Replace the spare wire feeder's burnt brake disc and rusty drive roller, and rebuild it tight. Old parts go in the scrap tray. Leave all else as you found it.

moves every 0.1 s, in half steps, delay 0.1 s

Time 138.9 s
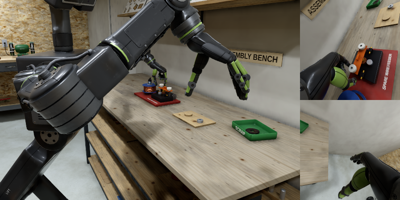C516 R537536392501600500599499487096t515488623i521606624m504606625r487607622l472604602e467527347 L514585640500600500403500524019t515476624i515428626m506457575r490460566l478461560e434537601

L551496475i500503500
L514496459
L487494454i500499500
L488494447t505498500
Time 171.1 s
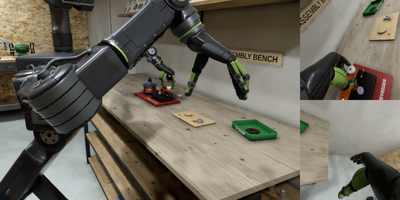C516 R537536391501600500599500487096t515488623i521606624m504606625r487607622l472604602e466527347 L524584617500600500403500524021t515477624i515426626m506456574r490460566l479460559e431533601

L555498489i500506499
L523496467i500501500
L476496466
L467496477
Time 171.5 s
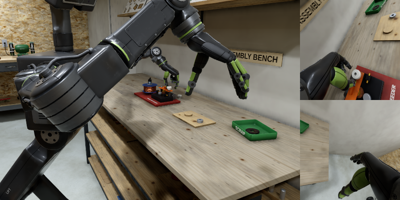C516 R537536392500600500599500488096t515488623i521606624m504606625r487607622l472604602e466527347 L528584614499600500403500524020t513478624i515430625m506456574r490460566l479460559e433533601

Lt502498500
Lt501499500
hold
hold
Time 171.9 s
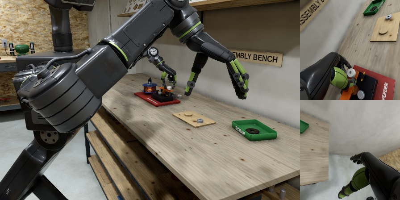C516 R537536392501600500599499487096t515488623i521606624m504606625r487607622l472604602e466527347 L526584613500600500403500524018t515477624i515430625m506456574r490460566l479460559e432533601

hold
L486494501
L475496507
L478496526
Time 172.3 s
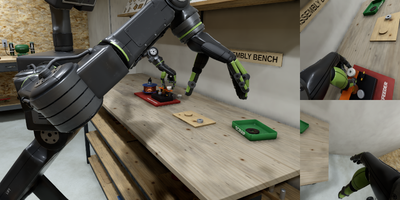C516 R537536391501600500599499487096t515488623i521606624m504606625r487607622l472604602e466527347 L524584614500600500403500524020t515477624i515426626m506456574r490460566l479460559e430533601

L493498539
L530500521i501507499
L557498489i501506499
L526498470i500501500
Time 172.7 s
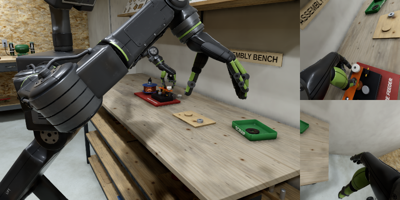C516 R537535392501600500599499487096t515488623i521606624m504606625r487607622l472604602e466527347 L530584617500600499403500524019t516477624i516430625m506456574r490460566l479460559e437534601

L475496468t499500500
L466496475
Lt503499500
L497498497t501500500
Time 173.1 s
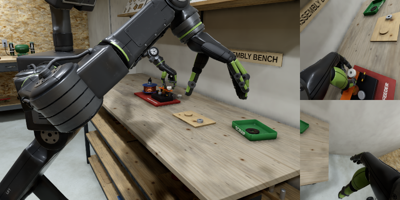C516 R536535391501600500599499487096t515488623i521606624m504606625r487607622l472604602e466527347 L526584613500600500403500524019t515477624i515430625m506456574r490460566l479460559e431533601

hold
hold
hold
L496496499500532500500
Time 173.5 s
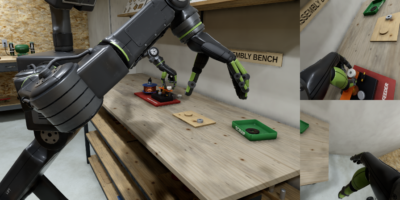C516 R537536392501600500599499487096t515488623i521606624m504606625r487607622l472604602e466527347 L527584613500600500403500524019t515477624i515430625m506456574r490460566l479460559e432533601

L496498499500564500500
L500498500498574499500
L500498500500576500500
L500496497501576498500
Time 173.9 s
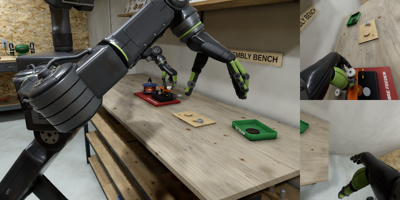C516 R537536392501600500599499487096t515488623i521606624m504606625r487607622l472604602e466527347 L526584613500600499422500563019t515477624i515430625m506456574r490460566l479460559e440535601

L498496496501572498500
L497496497500544500500
hold
L496498499502502501500
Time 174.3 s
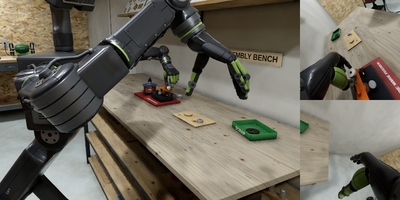C516 R537536392501600500599499487096t515488623i521606624m504606625r487607622l472604602e466527347 L526584613500600499454501589019t515477624i515430625m506456574r490460566l479460559e455538599

hold
Lt500495500i500505500
hold
Lt500495500i500505500
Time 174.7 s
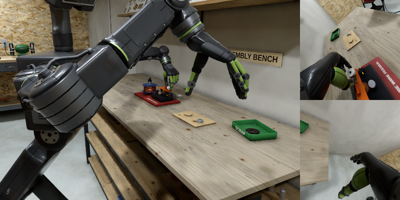C516 R537536392501600500599499487096t515488623i521606624m504606625r487607622l472604602e466527347 L526584613500600500454500589014t515474624i515433626m506456574r490460566l479460559e455538599

L498496499t500495500i499500500
Lt500496499i500505499
Lt500491497i501511497m500500497r500500498l500500498
Lt501487496i503516495r500500497
Lm500500497l500500497
Lt501486496m500500497r500500497
Lm500500497r500500497l501499498
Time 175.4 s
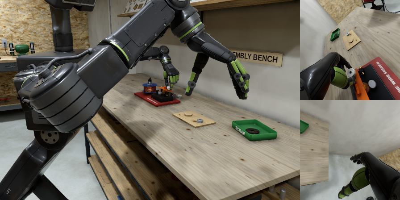C516 R537536392501600500599499487096t515488623i521606624m504606625r487607622l472604602e466527347 L526584613500600500454500589011t516472624i516435625m507456571r491460563l479460556e455538599

Lm500500497r500500497l501499498
hold
Lm500500497r500500497l500500498
hold
L496496499m500500497r499499498l500500498
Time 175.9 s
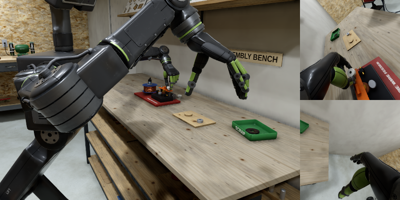C516 R537536392501600500599499487096t515488623i521606624m504606625r487607622l472604602e466527347 L526584613500600500454500589011t516472624i516435625m507456566r491460559l479459553e455538599

hold
hold
L496496499500466500500m500499498r500499499l500499499
L497494500500430500500
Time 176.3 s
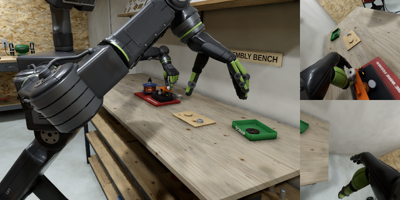C516 R537536392501600500599499487096t515488623i521606624m504606625r487607622l472604602e466527347 L526585613500600500452500588011t516472624i516435625m507456564r490459557l479459552e452538600

L496494499500416500500
L496494499501416498500i501515496r500498499e415486506
L497494500501414498500
L498494499500414497500
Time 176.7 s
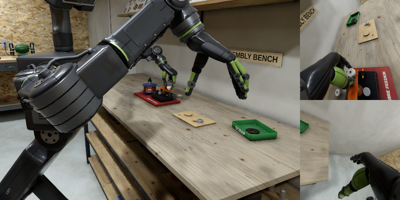C516 R537536391501600500599499487096t515488623i521606624m504606625r487607622l472604602e466527347 L526584613499600500410499544011t514471624i515434625m507455562r490458556l478458551e434534601

L498494499501418498500
L498494499500422500500
L499494502500422500500
L497494500501422498500e494486498
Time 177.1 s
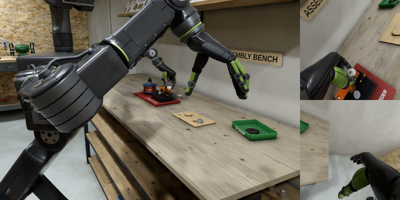C516 R537536392501600500599499487096t515488623i521606624m504606625r487607622l472604602e466527347 L526584613499600499401499486012t515471624i515434625m507455562r490457556l478458551e428528600

L498492499501422498500
L498494499500418500500
L500496500500416500500
L501498498501416498500
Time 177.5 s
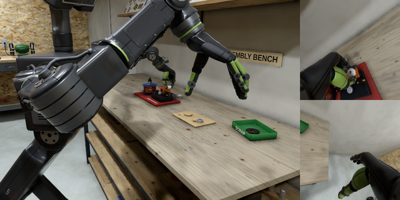C516 R537536392501600500599499487096t515488623i521606624m504606625r487607622l472604602e467527347 L526583614500600499426499433012t516471624i515435625m507455562r490457556l478458551e432529600

L501498496500416500500
L500498497499416502500
L500498497500436503500
L498498496502470501500
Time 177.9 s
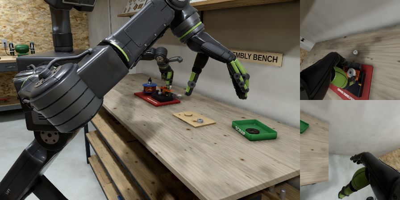C516 R537536392501600500599499487096t515488623i521606624m504606625r487607622l472604602e466527347 L526583614501600499478500403012t516471624i515435625m507455562r490457556l478458551e445534601

hold
hold
hold
hold
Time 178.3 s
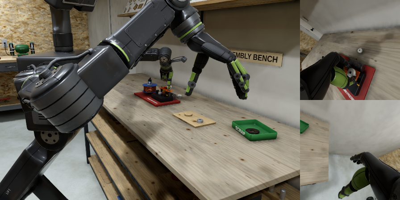C516 R537536392501600500599499487096t515488623i521606624m504606625r487607622l472604602e466527347 L526583614501600500485500401012t516471624i515435625m507455562r490457556l478458551e445535600

hold
L500500497
hold
hold
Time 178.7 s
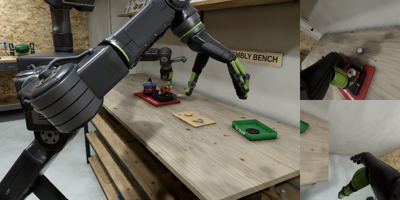C516 R537536392501600500599499487096t515488623i521606624m504606625r487607622l472604602e466527347 L527584613500600500484500401012t516471624i515435625m507455562r490457556l478458551e446535600

L500494497
L513480488500508500500
L531470474500516500500
L551482460500526500500
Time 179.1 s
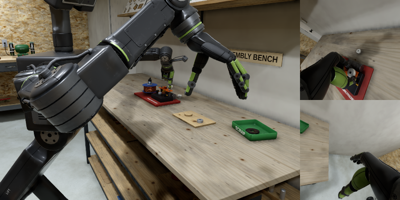C516 R537536392501600500599499487096t515488623i521606624m504606625r487607622l472604602e466527347 L530581611500600500479500402012t516471624i515435625m507455562r490457556l478458551e448536600

L563506449500534500500
L564538447500534500500t500487497
L557564456500528500500
L538584469501520498500
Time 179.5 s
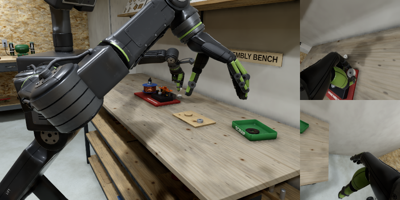C516 R537536391501600500599499487096t515488623i521606624m504606625r487607622l472604602e466527347 L544588601499600500457499410012t515472624i515435625m507455562r490457556l478458551e458542598

L519590482501512498500
L505576491
L500552497e507504498
L498526499
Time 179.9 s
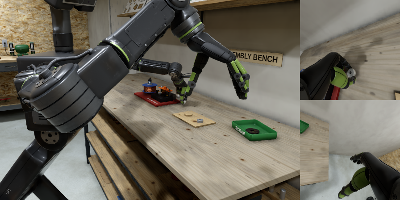C516 R537536392501600500599499487096t515488623i521606624m504606625r487607622l472604602e466527347 L546604598499600500452500412012t515472624i515435625m507455562r490457556l478458551e460545597

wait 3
L497498500t501489497i502511497
L497496500t500496499i500504499
Lt500501500i500499500
L498492499t500503500i500497500
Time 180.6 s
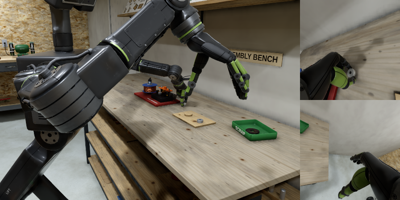C516 R537536391501600500599499487096t515488623i521606624m504606625r487607622l472604602e466527347 L547606598500600500452500412013t515473624i515434625m507455562r490457556l478458551e461545597

L497470500500502500500t500505500i500495500
L493442505498504499500t500509500i500491500m500501505r500502504l500501501
L483424514498510499500t500506500i500493500m500501506r500501504l501502505
L469420523500520500500m500500506r500502507l500501504
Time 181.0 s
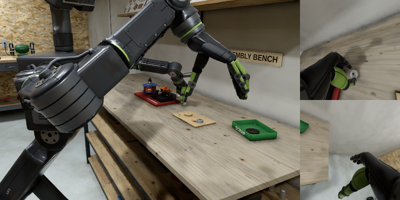C516 R537536392501600500599499487096t515488623i521606624m504606625r487607622l472604602e466527347 L546598599500600499450499413023t514480624i515427626m507456565r490458558l478459552e457542598

L458428535500526500500m500500506l500501503
L453440541500530500500m499500506r500499503l500500502
L451454544500534500500t501500500i500501500r500500502
L452464546500534500500m500500502r500500502l500500502
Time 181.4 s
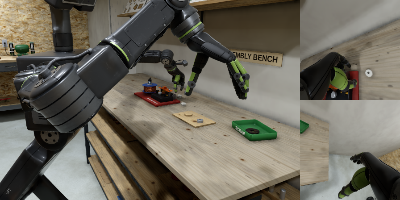C516 R537536392501600500599499487096t515488623i521606624m504606625r487607622l472604602e466527347 L537584608500600500434500425026t514481624i515425625m506456573r490459564l478460556e442533601

L452470546500534500500
L451472544500532500500l500500502
L452474543498532499500
L456476538498530499500r500501501
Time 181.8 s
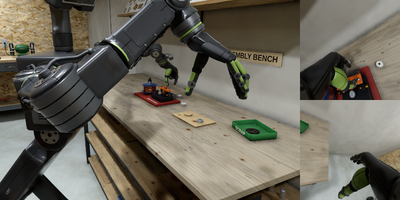C516 R537536392501600500599499487096t515488623i521606624m504606625r487607622l472604602e466527347 L527578618500600500417500444026t515481624i515425625m506456574r490459565l478460559e428527600

L468492528500522500500l501501501
L481506515500512500500
L492508506
hold
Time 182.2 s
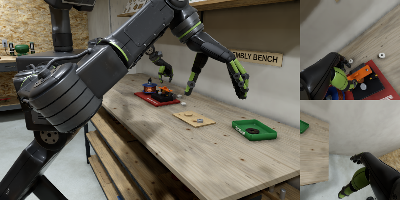C516 R537536392501600500599499487096t515488623i521606624m504606625r487607622l472604602e466527347 L521577623500600499410500456026t515481624i515425625m506456574r490460566l479461560e424526599

hold
hold
L497512497t500495500i500505500e499510502
L496528499503500500500e499510502
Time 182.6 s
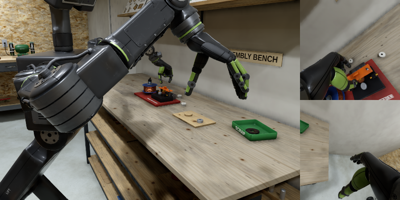C516 R537536391501600500599499487096t515488623i521606624m504606625r487607622l472604602e466527347 L521579623500600499410500456024t515480624i515427625m506456574r490460566l479461560e424526599

L498532499t500495500i500505500e500502500
L498530499t500496500i500506500
L498520499t500496500
L497510497t500496500i500506500
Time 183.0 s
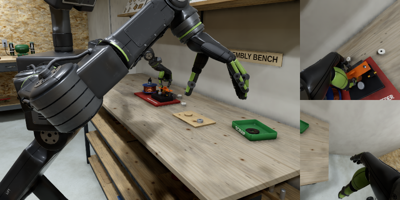C516 R537536392501600500599499487096t515488623i521606624m504606625r487607622l472604602e466527347 L521586623500600500410500456014t515474624i515434626m506456574r490460566l479461560e424527599

L497504497t499496500i500506500
Lt500496500i501506500
L498498499t500496500i500501500
Lt500496500
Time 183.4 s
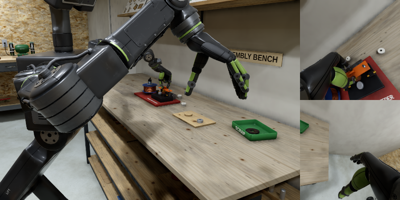C516 R537536392501600500599499487096t515488623i521606624m504606625r487607622l472604602e466527347 L521586623500600500410500456007t515469624i515438626m506456574r490460566l479461560e424527599

Lt500495500
Lt500495500
Lt500497499i501505499
Lt501490496i502512496m500500498r500499498l500499498
Lt501483494i503520493m500500497r500500497l500500497
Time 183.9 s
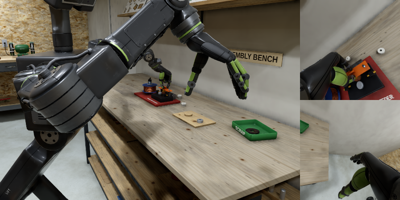C516 R537536392501600500599499487096t515488623i521606624m504606625r487607622l472604602e466527347 L521586623500600500410500456005t515467625i515437626m506456574r490460566l479461560e424527599

Lt502480493i504522492m500500497l501500497
Lm500500497r500500497l501500497
Lm500500497r500500497
Lm500500497r500500497l500500498
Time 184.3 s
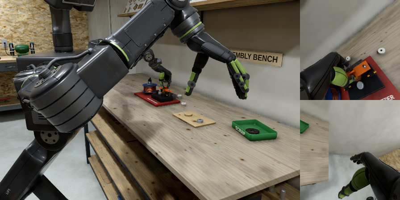C516 R537536392501600500599499487096t515488623i521606624m504606625r487607622l472604602e466527347 L521586624500600500410500455005t517467625i518438626m507456570r491460562l479461556e424527599

Lm500500497r499500497l500500498
hold
L500496494t500486495i501516494m500500501r500499500l501500500
L500494494t499496498i499505497m500501505r500499504l500500503
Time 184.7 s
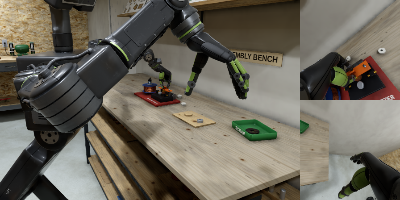C516 R537536392501600500599499487096t515488623i521606624m504606625r487607622l472604602e466527347 L521586624500600501411500455005t517467625i518438626m507456567r490460559l479461554e424527599

Lt498504500i498498499m500500506r500501504
Lt499505500i498497500m500500505
Li498496500r500500502l500500502
Li499498500
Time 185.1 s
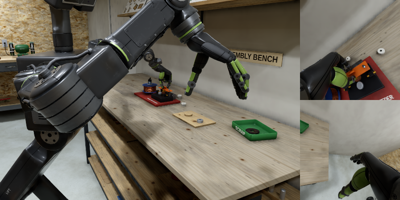C516 R537536391501600500599499487096t515488623i521606624m504606625r487607622l472604602e466527347 L521586623500600500410500456011t515471624i515435625m507457574r490461564l479461557e424527599

Ll500500502
Lr500499502
Lt500494500i500504500l500500501
L498496499t500495500
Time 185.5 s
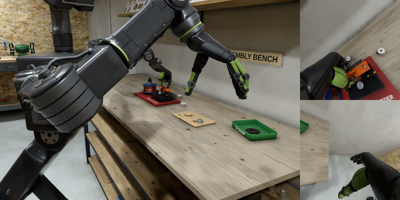C516 R537536392501600500599499487096t515488623i521606624m504606625r487607622l472604602e466527347 L521586623500600500410500456011t515472624i515435625m507456574r490460566l478461559e424527599

Lt500495500i501505500
Lt500496500i501505500
Lt500496500i501505500
Lt500496500i500505500
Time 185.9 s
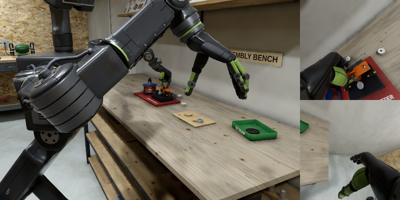C516 R537536392501600500599499487096t515488623i521606624m504606625r487607622l472604602e466527347 L521586623500600500410500456000t515465624i516442625m507456574r490459566l478461559e424527599

Lt500496500i500505500
Lt500495500i501505500
Lt500497499i501504499
Lt501490496i502511495m500500498r500500498l501500499
